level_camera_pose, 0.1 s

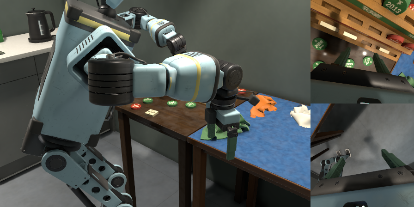R 167 485 763, 0 100 0, 27 0 -96, 110. L 133 560 1506, 24 95 21, 82 -8 -56, 68. Base. Camera 1442, -2 42 91, 100 4 0
R542621441500600500527500404110 L533640627524595521582492444068 B500500500

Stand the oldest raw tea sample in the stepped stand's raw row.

L528644623508600501586494449068
